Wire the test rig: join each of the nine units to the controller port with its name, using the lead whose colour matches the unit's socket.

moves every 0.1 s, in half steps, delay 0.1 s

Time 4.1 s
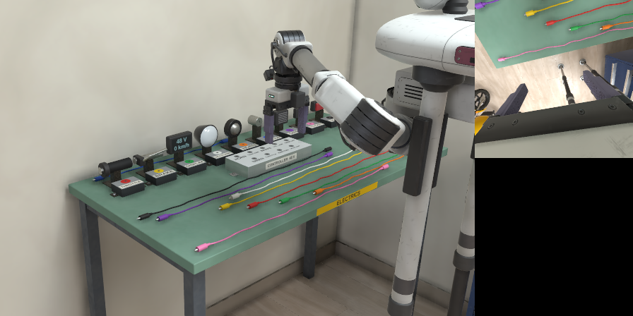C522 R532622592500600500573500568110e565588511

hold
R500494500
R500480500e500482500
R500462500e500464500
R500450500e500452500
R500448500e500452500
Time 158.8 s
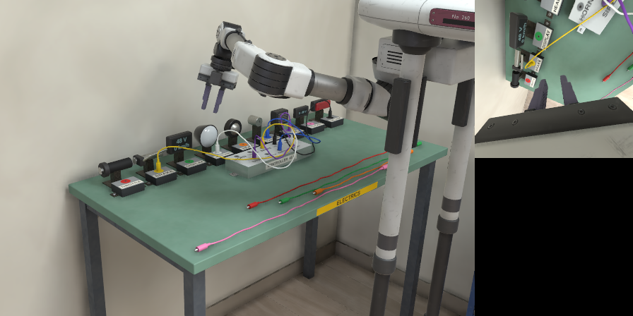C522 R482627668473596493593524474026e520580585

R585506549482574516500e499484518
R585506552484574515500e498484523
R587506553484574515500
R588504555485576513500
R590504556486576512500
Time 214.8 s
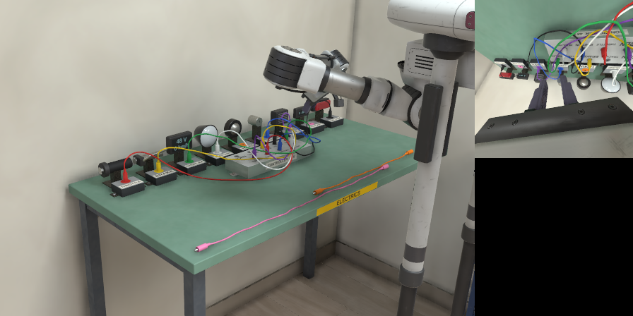C522 R562636706480576562426529440026e529577591

R610518523509574519500
R613518520512572519500
R617518516515572516500
R618518514516570515500
R621520514520568513500
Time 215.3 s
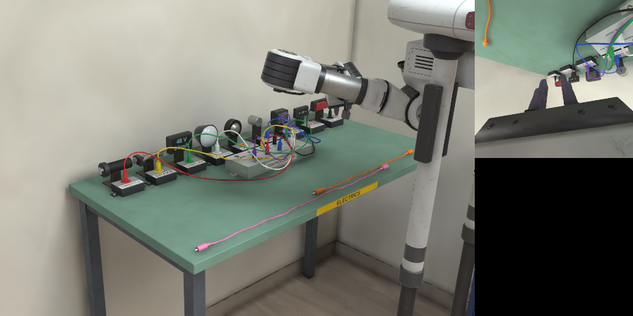C522 R590641711512569572402517500026e528580598

R624526514523566513500
R624534514522564512500
R621544514522560512500
R619556516519554509500
R612570517513546504500
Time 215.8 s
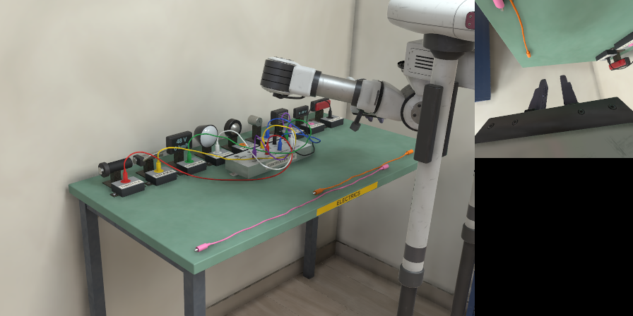C522 R618648714542559569414503550026e528588616

R601578518507536501500
R584578515500524500500
R568570512496514499500e528568564
R548554510e523560543
R531538507e515548525
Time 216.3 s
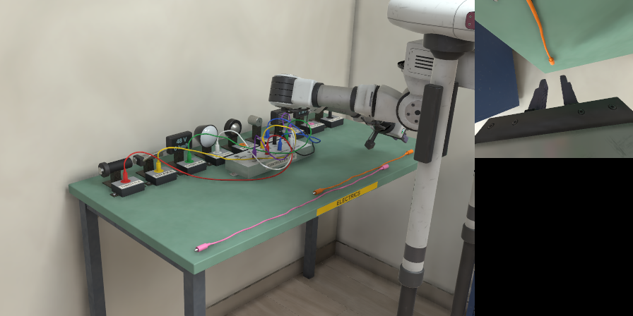C522 R642666718559557557431498573026e534605639

R516520504e509522514
Re504512504
hold
R499500501499500499500
R500500500
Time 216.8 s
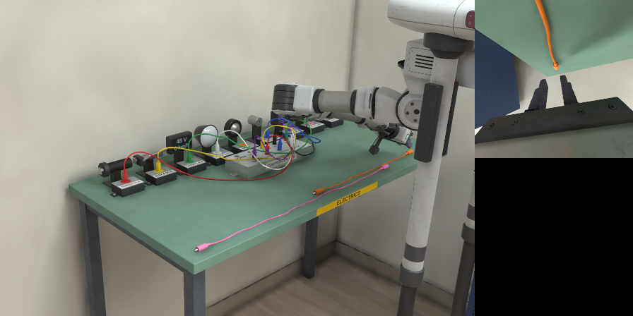C522 R647672719560557557432499573026e537612642

hold
hold
hold
R508508512
R518518525499500501500
R527528533
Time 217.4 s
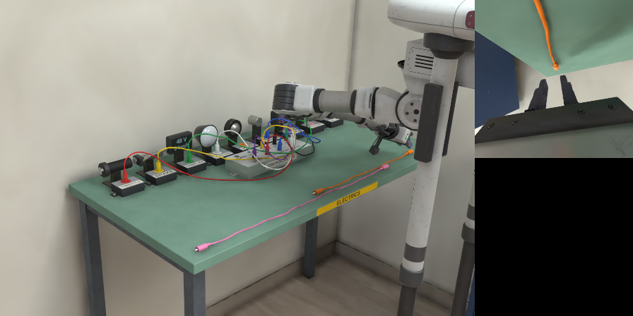C522 R648673720560557556432500573026e537611643

R528532534500500503500e527532536
R524532530e524536527
R521530525e519532521
R513526518
R510524510
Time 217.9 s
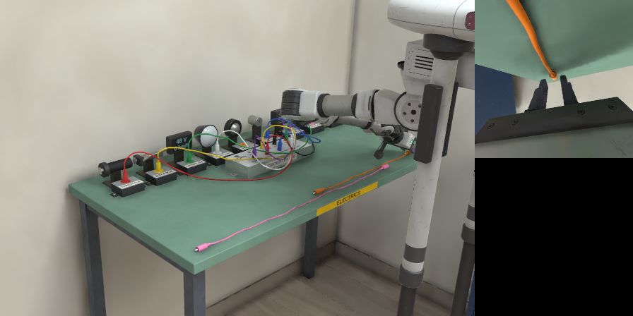C522 R654680728559558556432499573026e544618651

R504514504
hold
hold
R500504500500500500474
hold
hold
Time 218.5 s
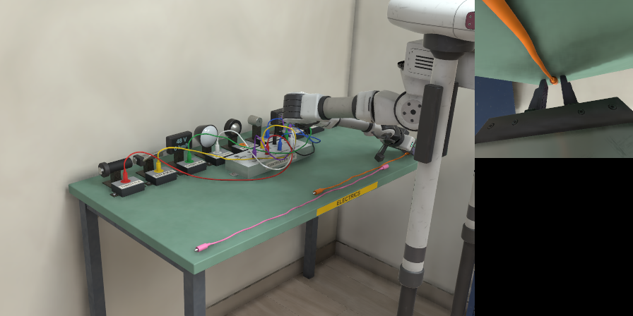C522 R655682729559558556432499573026e545621652

hold
hold
hold
hold
hold
R494480503
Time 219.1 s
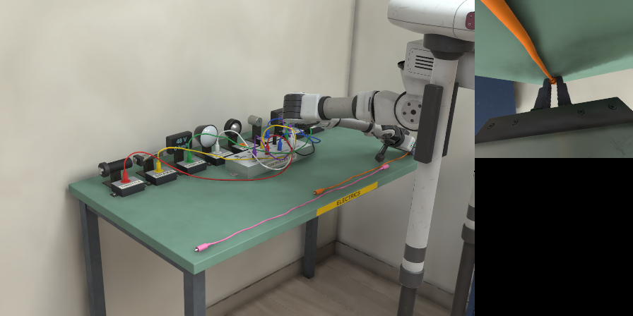C522 R655682728560557556432499573012e545621652

R490456505
R476428502501496499500
R458414502504490496500e468452464
R428408501500480489500e454452438
R410412503489470482500e451446427
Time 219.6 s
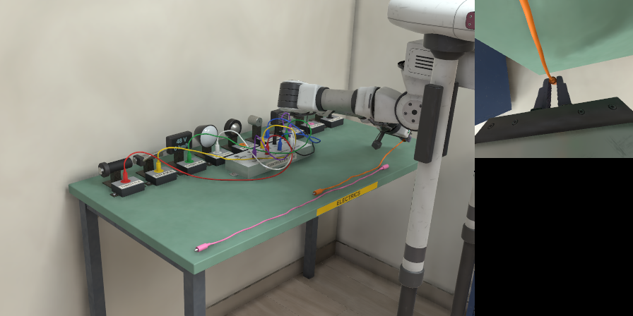C522 R649667729558556560428499570012e541612650

R402420502478462477500e456444427
R405428499474458473500
R408434499472456471500
R409442498471454470500
R407446498469452471500
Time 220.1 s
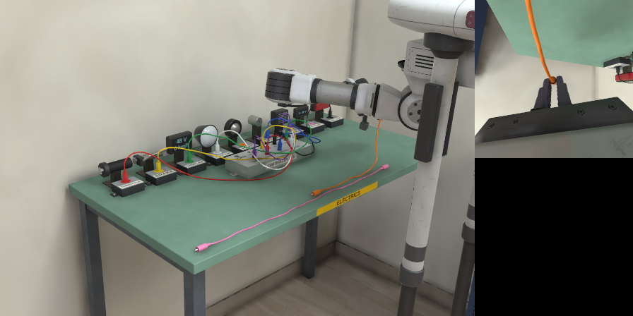C522 R625649729548557567412528538012e531599631

R404454495469450471500
R401462495471450470500
R401470495471448470500
R401480495472448471500
R404488495472448471500
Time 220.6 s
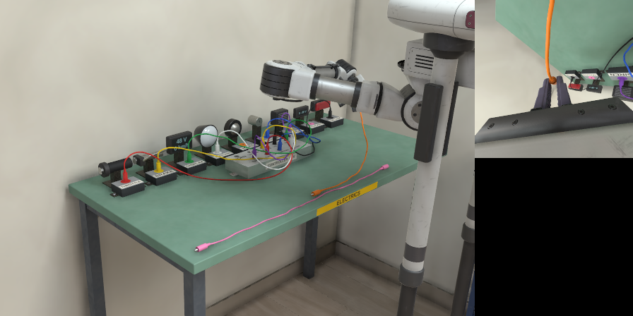C522 R600638728533565569418555488012e527590616

R404494495473446470500e497490462
R405498494475446468500e499490466
R404500495476446470500e497494468
R405500496478446468500e498498473
R407500498480444468500e499496477
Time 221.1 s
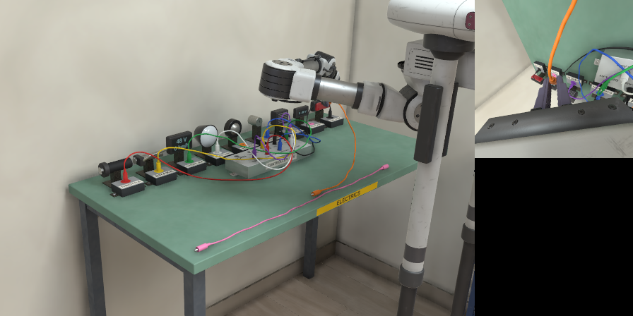C522 R576637726520573566451565442012e526588606

R408500496482444467500e499498480
R409500498483444468500e499496483
R408502499485444467500e500498489
R409502500486444465500e500498492
R411502499489444465500e500500492
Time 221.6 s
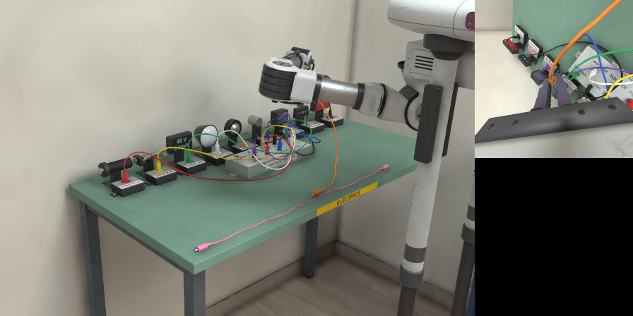C522 R555637726511578562500562422012e526588601

R411502499492442465500e500502494
R411502499492442465500e500502497
R412500497493444463500e499508499
R414500499494444462500e499508501
R415502500497444462500e499508501
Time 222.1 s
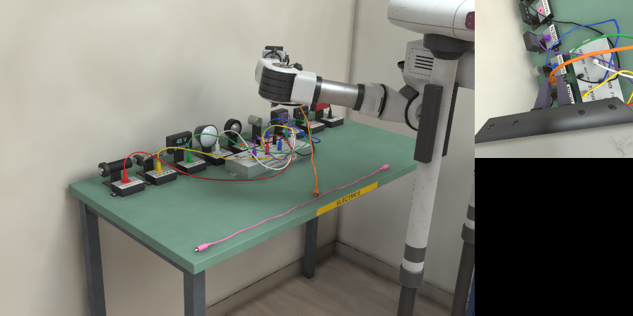C522 R530637726506580560561544434012e526589600

R415508500497444462500e499510507
R412520500497446462500e498520511
R415536503496448463500e498526517
R438568508493456463500e497540533
R466594513492466468500e498552534
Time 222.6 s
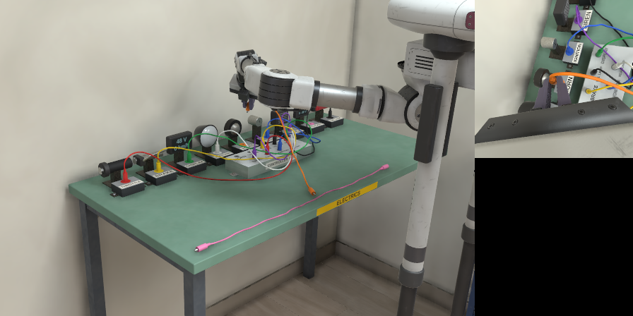C522 R508642726505580559594516471012e526593602

R488604513492480476500e500558533
R499592510495490487500e501546525
R503574506e502538513
R501552501e500524508
R501526501
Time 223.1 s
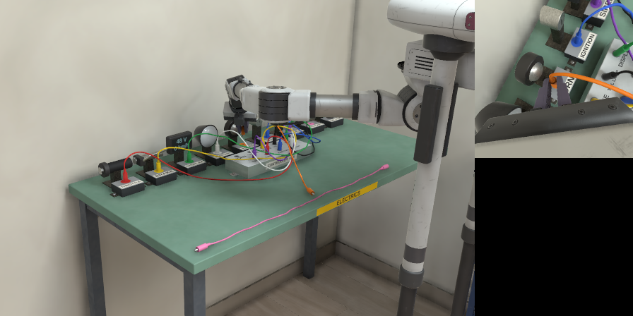C522 R506663729509582556599500484012e526605609

R501508501
hold
hold
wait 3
R499508499
R499516499
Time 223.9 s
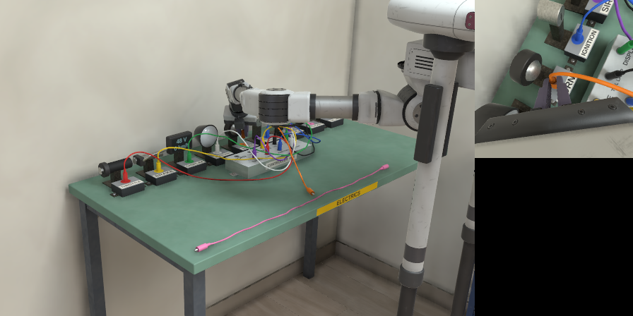C522 R506667729509582557599500483012e526607609

R501520499
R500516500
R500514500
R500514500
R500516500
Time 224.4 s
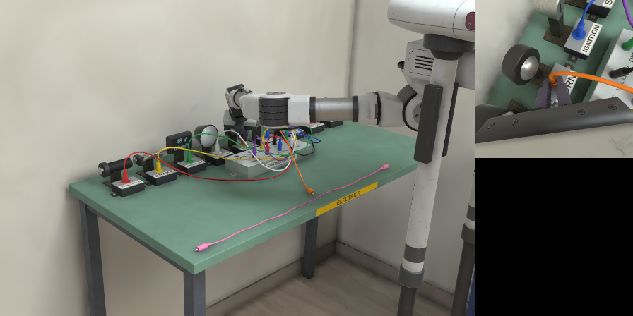C522 R506671729509582557599500483012e526609609

R500522500
R500534500
R499542499
R499540499
hold
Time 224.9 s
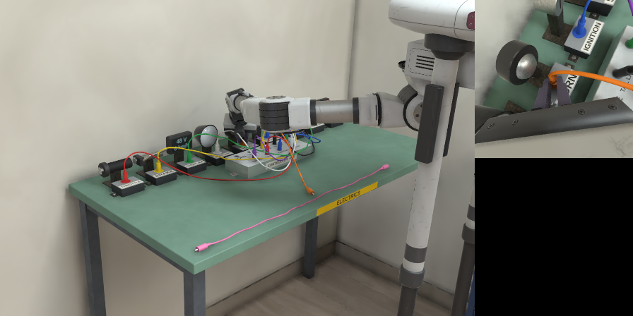C522 R506673729509581558599501483012e526612609

hold
R500518500e500494508
R500504500494500500514e499484507
R500500500
hold
hold
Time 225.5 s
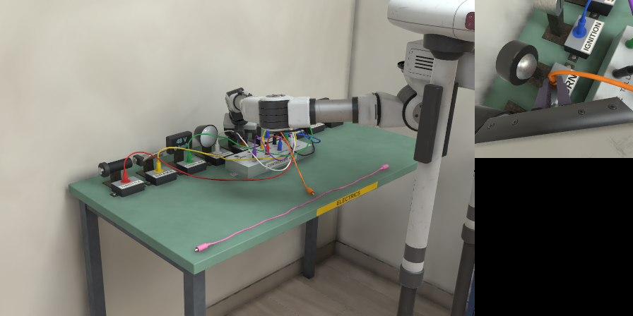C522 R506673729509581557599500483012e526611609

hold
hold
hold
hold
R500496497
R498478490
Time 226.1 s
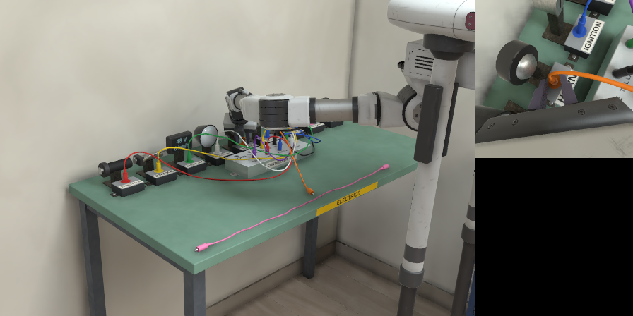C522 R506673729509582557599500483026e526611610

R495456479497500500500
R493432466489500500500
R493416455477500504500e498418493
R494400445461502507500e506390514
R496390439448502509500e515382536
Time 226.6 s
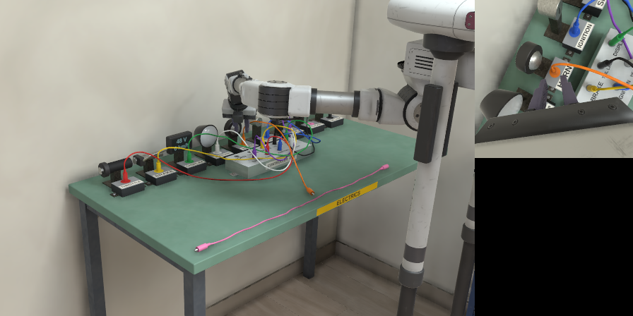C522 R505658721508588548599500484026e525601606

R506384440439500509500e527386553
R518386440439502509500e533394558
R546402430445506503500e528422534
R569426417452510490500e514460508
R592466410455510472500e501494496
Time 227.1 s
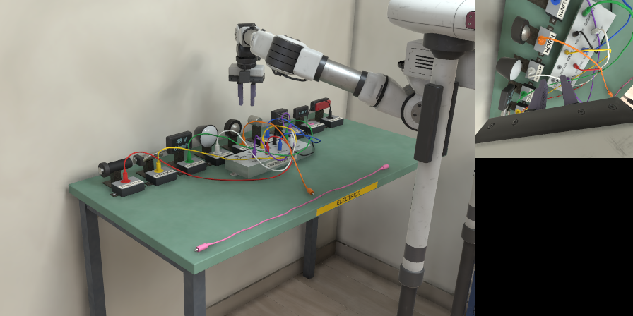C522 R510632705502600502598498481026e531575616

R603498410455504458500e497506497
R606522407452500464500e499500499
R601534403448500479500e501494496
R590546398448500498500e503490494
R576560398447496510500e503494500
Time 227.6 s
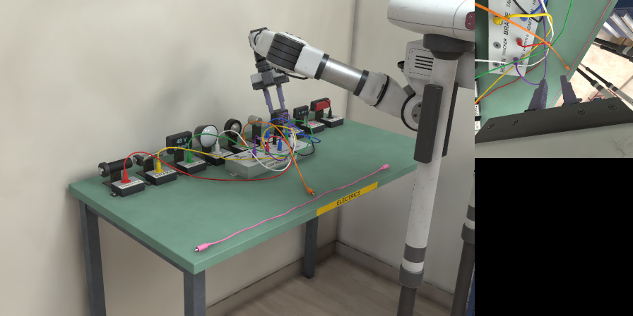C522 R535633681524589462594469486026e532572613

R559574404446490523500e503500514
R549582415446484532500e503510532
R537590431448476536500e500526550
R528594449452472534500e499544559
R520594467463474523500e496560554
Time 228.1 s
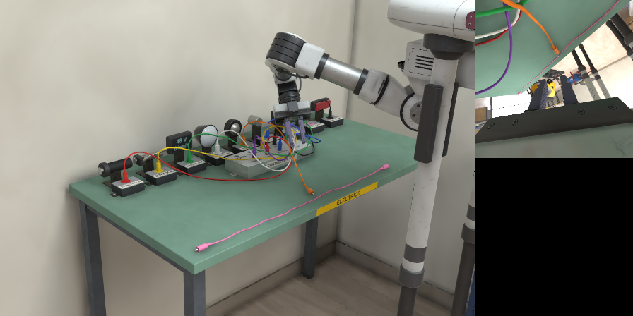C522 R547653660514568428599491510026e532573618

R518586478475480509500e494564536
R514570485e494552519
R510550493497496500500
R504528498
hold
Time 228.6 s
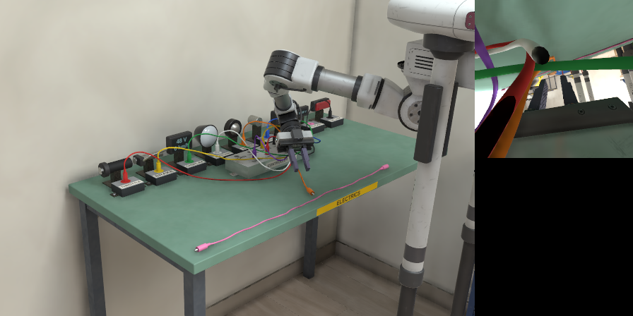C522 R551670655518557420597501523026e531587627

hold
hold
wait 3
R507508484500496500500
R514516470499490499500
R518524457499486499500
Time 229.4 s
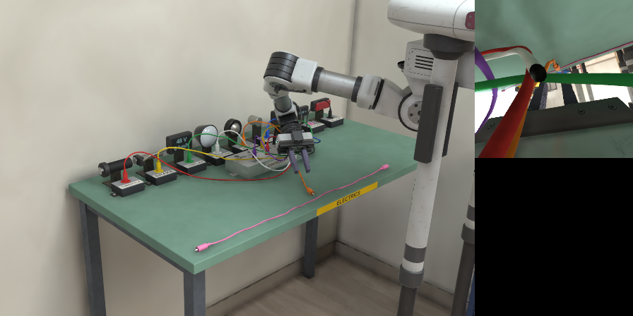C522 R551672655519558421597501523026e531588626

R520528455500484500500
R517530458e492504471
R514530467
R509528476
R507524484
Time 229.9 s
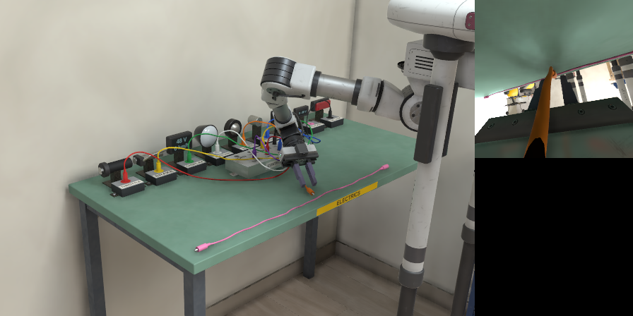C522 R555678645526557422595501532026e528590619

R501514493
hold
R500502500500500500474
hold
hold
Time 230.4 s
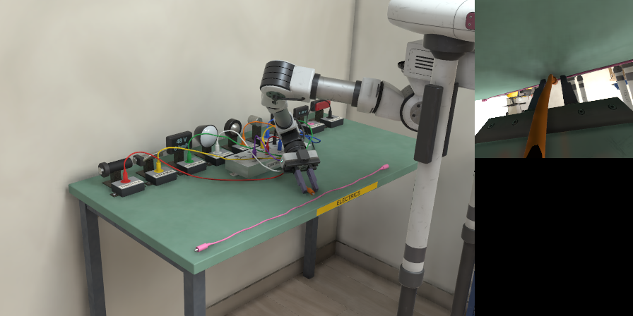C522 R556682642526557422595500532026e528592618

hold
hold
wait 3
R499480499
R496456502501500501500
R489432509509502503500e505444477
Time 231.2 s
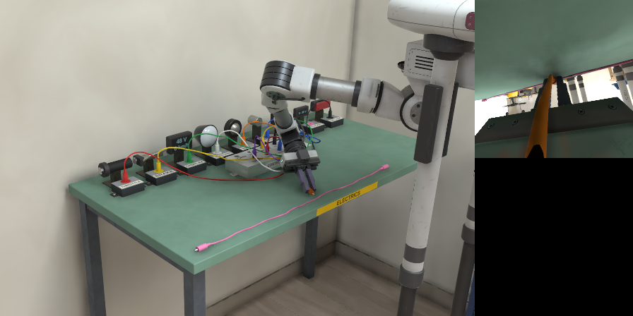C522 R556681642526557422595500532012e528591618

R481422518519504506500e510424469
R471416531534502504500e512418446
R463414545545498501500e511430423
R457418558552492500500e504466408
R453424568554486501500e501488411
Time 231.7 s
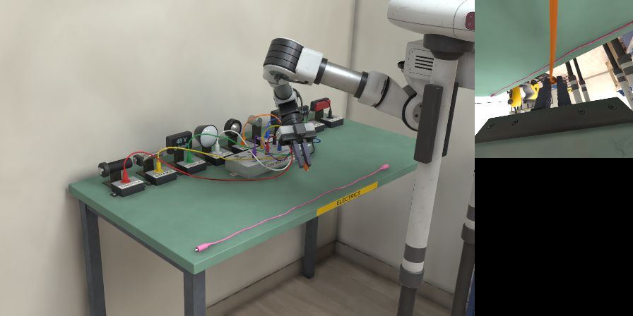C522 R551661648523574436595496531012e530574607

R447432574554480504500e496516422
R441438579553476508500e498518438
R431448577550476514500e501510452
R421458574550476519500e506498459
R412470565550480525500e507498454
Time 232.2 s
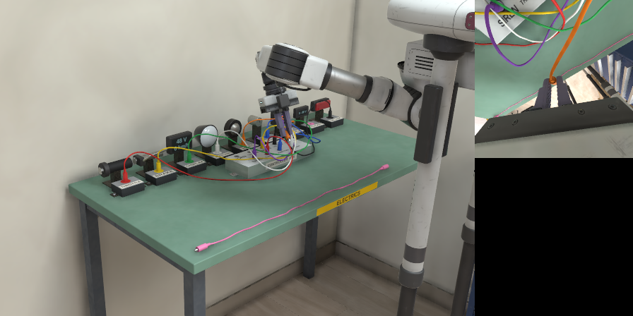C522 R539645665526593476590485540012e530575589

R407480556551486534500e507504452
R407490547550494541500e508508447
R410498541548502545500e508514447
R415508541548508545500e505528447
R422522540547510541500e501544452
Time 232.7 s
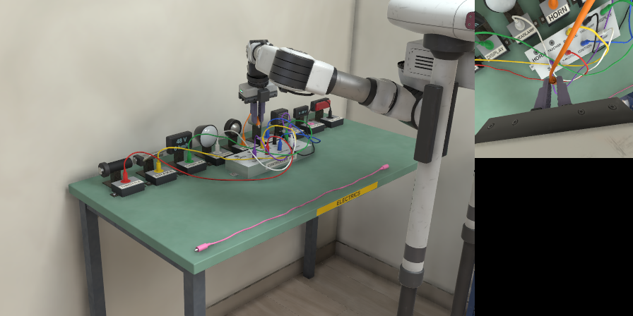C522 R514639681497597524590492544012e532576577

R442554539539510531500e494564465
R462584535530512520500e489576482
R483596528517508511500
R493590516507504501500
R502572507501500499500
